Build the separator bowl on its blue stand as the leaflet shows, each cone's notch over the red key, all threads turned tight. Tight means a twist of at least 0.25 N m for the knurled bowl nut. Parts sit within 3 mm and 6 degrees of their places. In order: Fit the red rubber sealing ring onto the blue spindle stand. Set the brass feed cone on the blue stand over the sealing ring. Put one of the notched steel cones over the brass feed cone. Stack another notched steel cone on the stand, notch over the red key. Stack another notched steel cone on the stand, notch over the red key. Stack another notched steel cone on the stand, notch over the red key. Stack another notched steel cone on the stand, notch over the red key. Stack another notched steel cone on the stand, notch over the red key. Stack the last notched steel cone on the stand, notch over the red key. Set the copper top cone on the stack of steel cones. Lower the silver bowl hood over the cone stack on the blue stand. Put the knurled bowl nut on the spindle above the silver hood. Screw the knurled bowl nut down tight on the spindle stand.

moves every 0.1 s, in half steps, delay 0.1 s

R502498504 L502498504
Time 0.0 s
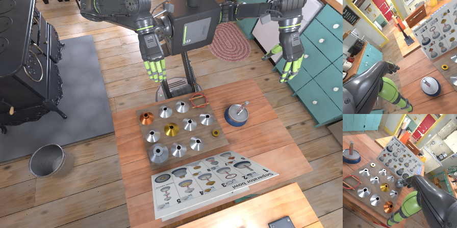C564 R484628363500600501538501407096t515488623i521606624m504606625r487607622l472604602e415608424 L597623357499600500462500592096t515512623i521394624m504394625r487393622l472396602e624613436

R502492504 L502492504
R500478503e500482500 L500478503e499482499
R501460501e500464500 L500462503e500464500
R501450501e500454500 L503450503e499454501
R502448504e501454501 L503448503e497454500
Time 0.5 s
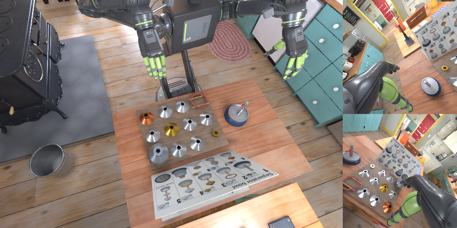C564 R484622363500600501538501407096t515488623i521606624m504606625r487607622l472604602e415603425 L597618357499600500462500592096t515512623i521394624m504394625r487393622l472396602e623609436

R502452504e501456501 L500450503e497456500
R502460504e499460499 L500460503e503460500
R502476504e494474497 L502478504e507474501
hold
hold
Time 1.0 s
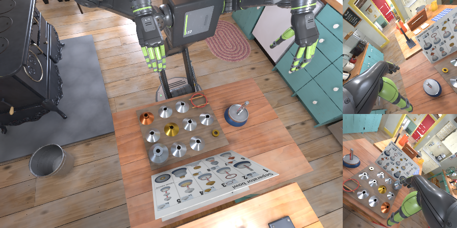C564 R484613363500600501538501407096t515488623i521606624m504606625r487607622l472604602e415592424 L597608357499600500462500592096t515512623i521394624m504394625r487393622l472396602e624598436

R500498503
hold
hold
B500497499
B501490496
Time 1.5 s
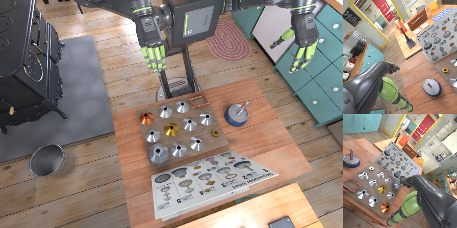C564 R483613363500600501538501407096t515488623i521606624m504606625r487607622l472604602e415593424 L597608357499600500462500592096t515512623i521394624m504394625r487393622l472396602e624598437

B502480492
B503470488
L487498496 B504461484
B505454481
B506449479
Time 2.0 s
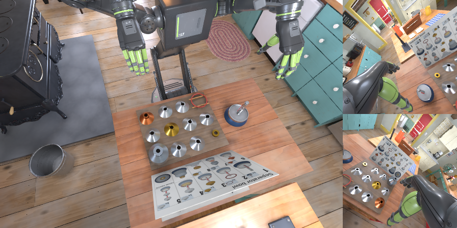C564 R466613358500600501534501406096t515488623i521606624m504606625r487607622l472604602e401593422 L579608347499600500466500594096t515512623i521394624m504394625r487393622l472396602e611598427

B506445478
B505444477
B505443477
B505445477
B505448479
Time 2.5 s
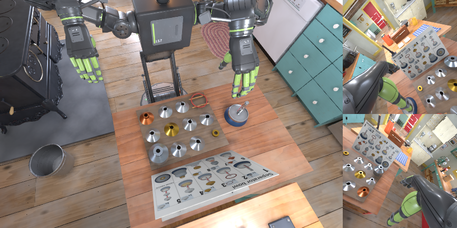C564 R428613350500600501526501403096t515488623i521606624m504606625r487607622l472604602e371593420 L539608329499600500474500597096t515512623i521394624m504394625r487393622l472396602e580598406

B505453481
B504460484
B503469487
B502478491
B502488495
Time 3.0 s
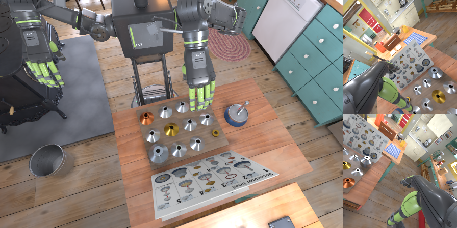C564 R400613346501600501520501402096t515488623i521606624m504606625r487607622l472604602e346592419 L510608318499600500480500598096t515512623i521394624m504394625r487393622l472396602e554598392

hold
hold
hold
hold
hold
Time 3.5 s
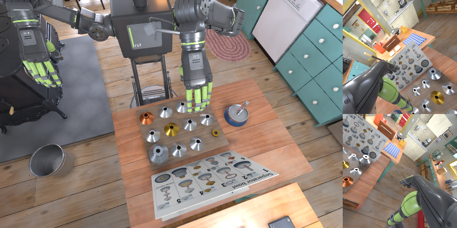C564 R399613346500600501519501402096t515488623i521606624m504606625r487607622l472604602e343592419 L509609317499600500480499598096t515512623i521394624m504394625r487393622l472396602e550598390

hold
hold
hold
hold
hold
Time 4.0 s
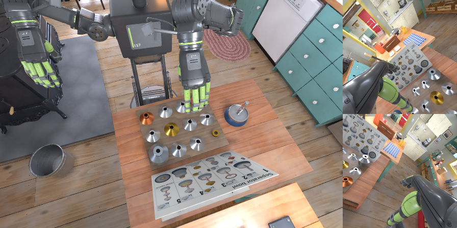C564 R398613346500600501519501402096t515488623i521606624m504606625r487607622l472604602e343593419 L508608317499600500480500598096t515512623i521394624m504394625r487393622l472396602e550598390

hold
Li498500500m500512501r500507501l500501500
Li496500500m500543488r500533498l502518507
Li495500500m501558464r502561474l505549500
Lm502542455r502553453l507561474
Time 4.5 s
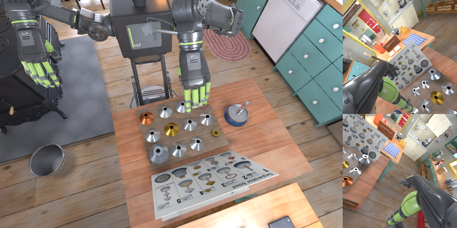C564 R398613346500600501519501402096t515488623i521606624m504606625r487607622l472604602e343593419 L508608317499600500480500598087t515512623i518395624m504427619r487418621l473408607e550598390

Li498500500m502518467r504528453l505541454
Lm501504487l503514463
Lm500501493r500501492l500500482
Lr500499495
Lm500500497l500499497
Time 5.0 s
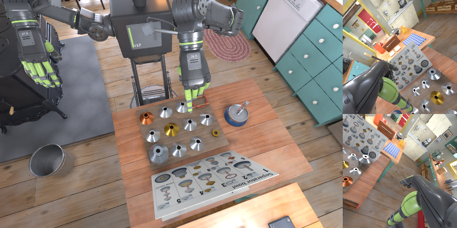C564 R398613346500600501519501402096t515488623i521606624m504606625r487607622l472604602e343593419 L508608317499600500480500598072t515512623i515395624m506456576r490461570l478461562e550598390

L497500503499500504500r500500498
L493506502500500511500r500500499l501500499
L487512502501500520500
L480516503502500530500e517516499
L472518504504498537500e521518504
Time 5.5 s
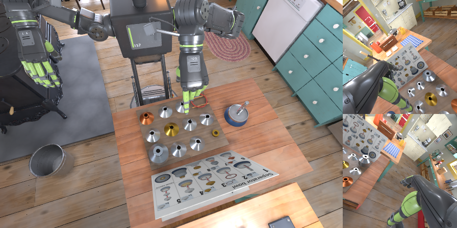C564 R398613346500600501519501402096t515488623i521606624m504606625r487607622l472604602e343593419 L505610317488599501481497598072t515512623i515394624m506456575r490460566l479461560e551600390

L466518507507496545500e524524503
L461514513509496555500e530534503
L458510518513492565500e537542504
L458504521519490573500e538546506
L460492525525488578500e540550510
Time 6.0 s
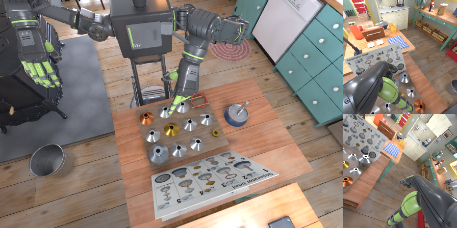C564 R398613346500600501519501402096t515488623i521606624m504606625r487607622l472604602e343593419 L492614320441581507481478596072t515512623i515394624m506456575r490460566l479461560e559608391

L466482531534484584500e542554514
L476468535543482592500e545554520
L493456534551480595500e546558527
L510446534561480598500e546560532
L528442529570482601500e547556541
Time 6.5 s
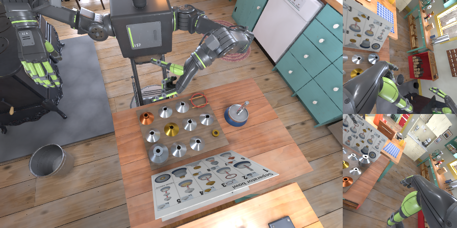C564 R398613346500600501519501402096t515488623i521606624m504606625r487607622l472604602e342593419 L484603327401506510503435576072t515512623i515394624m506456575r490460566l479461560e571622395

L547444522578484604500e544558544
L567450513585486602500e543558551
L584458507591490602500e542550558
L595474501597494604500
L602494494600496604500
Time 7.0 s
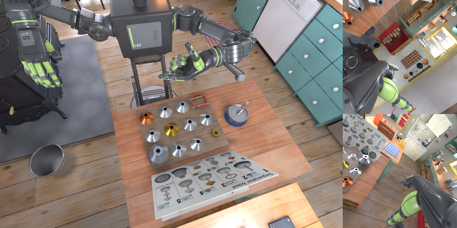C564 R398613346500600501519501402096t515488623i521606624m504606625r487607622l472604602e343593419 L503588329438429466569430521072t515512623i515394624m506456575r490460566l479461560e583636409

L603518492601500603500
L600540492600502604500
L592558496598502603500
L581576502598500600500
L568590512597498599500
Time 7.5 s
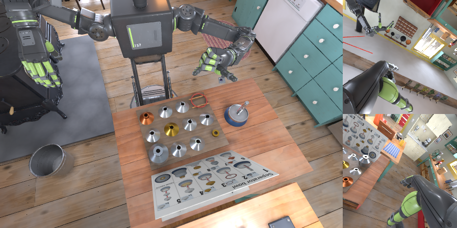C564 R398613346500600501519501402096t515488623i521606624m504606625r487607622l472604602e343593419 L532599325500466406598520492072t515512623i515394624m506456575r490460566l479461560e591645427

L552600521591496596500
L538608530587492592500
L525610540585488585500e509486563
L516610550583484581500
L508604556577480572500
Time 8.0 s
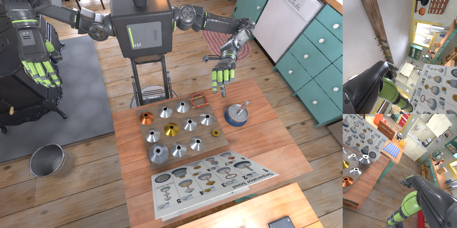C564 R398613346500600501519501402096t515488623i521606624m504606625r487607622l472604602e343593419 L544632333499550413548576544072t515512623i515394624m506456575r490460566l479461560e595645446

L499600562573478566500
L494588568568476559500
L491580568564476549500
L490572570559476542500
L488562565552476535500
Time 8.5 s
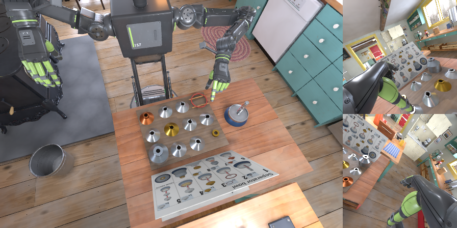C564 R398613346500600501519501402096t515488623i521606624m504606625r487607622l472604602e343593419 L542659352473586456495544590072t515512623i515394624m506456575r490460566l479461560e595638459

L491550560546478527500
L492540553539480520500
L492530544532484516500
L494522533523488511500
L496514521516492507500
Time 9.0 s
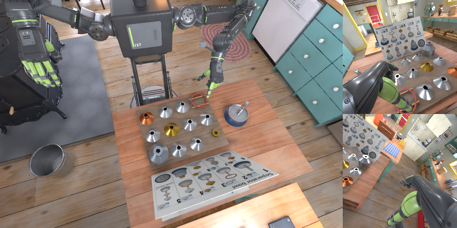C564 R398613346500600501519501402096t515488623i521606624m504606625r487607622l472604602e343593419 L539671368459589482471506596072t515512623i515394624m506456575r490460566l479461560e595633464

L498506511
hold
hold
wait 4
L499498499
hold
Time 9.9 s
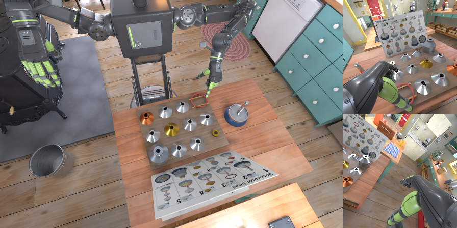C564 R398613346500600501519501402096t515488623i521606624m504606625r487607622l472604602e343593419 L539672370457589486469500595072t515512623i515394624m506456575r490460566l479461560e595632465

L500498500
hold
L500500500
L500522500501510501500
L500552497501522501500
L501580496500534500500
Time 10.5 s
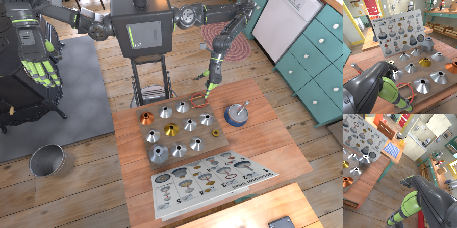C564 R398613346500600501519501402096t515488623i521606624m504606625r487607622l472604602e343593419 L538676370456589488474500596072t515512623i515394624m506456575r490460566l479461560e595633464

L501598496499540501500
L501588496499534501500
L503566497499522499500
L501534499499512499500
hold
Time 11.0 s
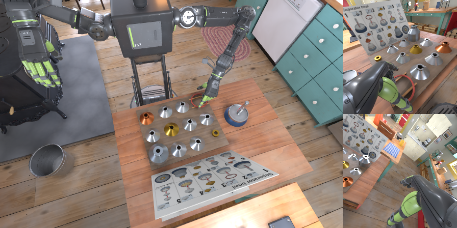C564 R398613346500600501519501402096t515488623i521606624m504606625r487607622l472604602e343593419 L539698369455589501502500600072t515512623i515394624m506456575r490460566l479461560e595639461

hold
hold
L507510498
L514520497
L511524497
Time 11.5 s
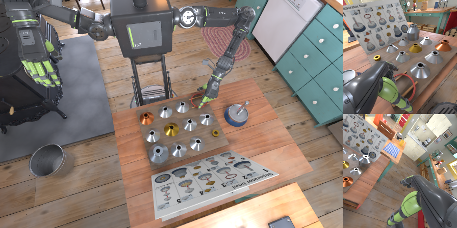C564 R398613346500600501519501402096t515488623i521606624m504606625r487607622l472604602e343593419 L540699369455589501503500600072t515512623i515394624m506456575r490460566l479461560e595640460

L506522500
L503516500
hold
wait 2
L500500500t500495501i500504501
hold
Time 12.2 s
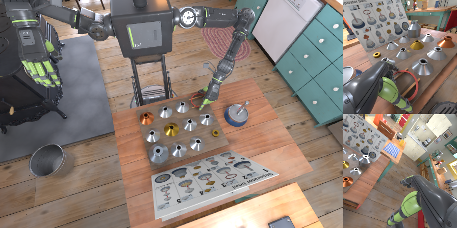C564 R398613346500600501519501402096t515488623i521606624m504606625r487607622l472604602e343593419 L541704369455589501503500600072t515512623i515395624m506456575r490460566l479461560e595641460

Lt500495501i500505501
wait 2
Lt500498501i500502501
hold
Lt500498500
L500496500t500499500
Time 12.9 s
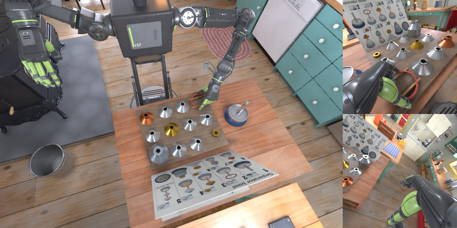C564 R398613346500600501519501402096t515488623i521606624m504606625r487607622l472604602e343593419 L541704369455589501503500600063t515507625i515400626m506456575r490460566l479461560e595641459

Lm500500499r500500499l500500499
L499494501m500500498
L499494501r500500499l500500499
L500492500r500500499
L500490500
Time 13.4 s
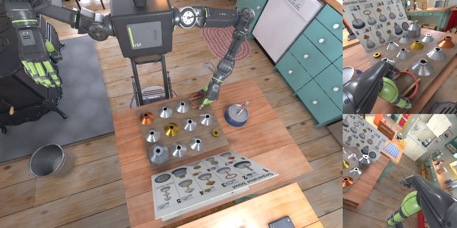C564 R398613346500600501519501402096t515488623i521606624m504606625r487607622l472604602e343593419 L541703369455589501503500600063t515506625i515401626m506456573r490460565l479461559e595641460

L500484500
L499476501
L503462500
L510446495
L526434486l500500499
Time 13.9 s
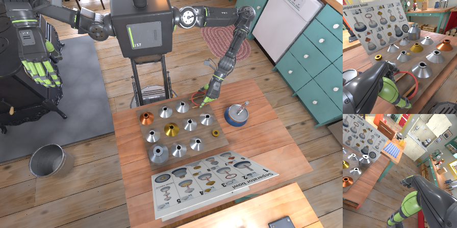C564 R398613346500600501519501402096t515488623i521606624m504606625r487607622l472604602e343593419 L541697369455589501503500600062t515506625i515401626m506456573r490460565l479461559e595639461

L549426477
L568424471
L581426463
L588430459
L592434457500500497500
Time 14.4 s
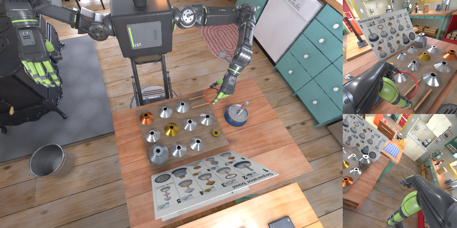C564 R398613346500600501519501402096t515488623i521606624m504606625r487607622l472604602e343593419 L556678362454589501502500600062t515506625i515401626m506456573r490460564l478461558e595637460

L596442456
L596454456
L588470459e495522435
L575486464e494512439
L561498473e493510455
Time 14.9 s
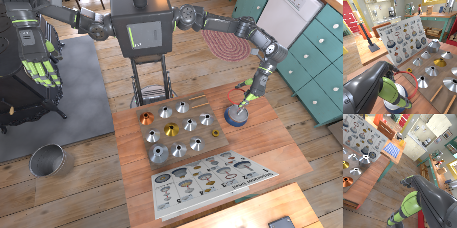C564 R399613346500600501519501402096t515488623i521606624m504606625r487607622l472604602e342593419 L581664351454589501503500600062t515506625i515401626m506456573r490460564l478461558e595645445

L545502482e495504465
L527502489
L510500495
hold
hold
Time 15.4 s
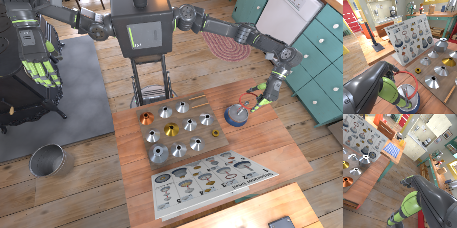C564 R399613346500600501519501402096t515488623i521606624m504606625r487607622l472604602e343593419 L592665346454589502503499600062t515506625i515401626m506456573r490460564l478461558e594646437

hold
hold
hold
L497496503
hold
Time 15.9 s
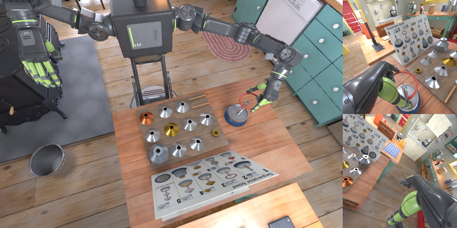C564 R399613346500600501519501402096t515488623i521606624m504606625r487607622l472604602e343593419 L592665346455589502503500600062t515506625i515401626m506456573r490460564l478461558e594646437

hold
hold
L497516506
L496538510
L496552510
L496558507
